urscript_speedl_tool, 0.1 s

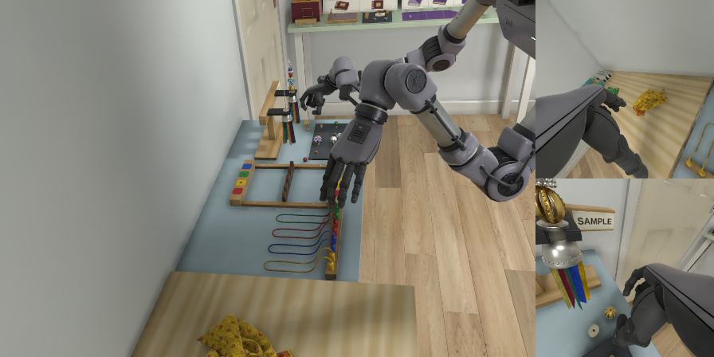R 59 889 1654, -33 91 -25, -51 5 86, 19, tips 15 23 108, 23 70 109, 5 43 75, -11 40 66, -27 38 60. L 87 605 809, -9 100 -1, 61 7 79, 96, tips 15 12 123, 26 -105 124, 5 -106 125, -16 -106 122, -40 -102 103. Base. Camera 934, -7 58 81, 99 11 0

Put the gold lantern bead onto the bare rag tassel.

speedl(in_tool([0.019, 0.002, 0.074, 0.00, 0.00, 0.00]), a=5) # right
rq_move(206) # right
set_thumb([0.000, 0.000, 0.000]) # right
set_index([0.000, 0.000, 0.000]) # right
set_middle([0.000, 0.000, 0.000]) # right
set_ring([0.000, 0.000, 0.000]) # right
set_little([0.000, 0.000, 0.000]) # right
speedl(in_tool([0.000, 0.000, 0.000, 0.00, 0.00, 0.00]), a=5) # left
rq_move(0) # left
set_thumb([0.000, 0.000, 0.000]) # left
set_index([0.000, 0.000, 0.000]) # left
set_middle([0.000, 0.000, 0.000]) # left
set_ring([0.000, 0.000, 0.000]) # left
set_little([0.000, 0.000, 0.000]) # left
set_base([0.000, 0.000, 0.00])
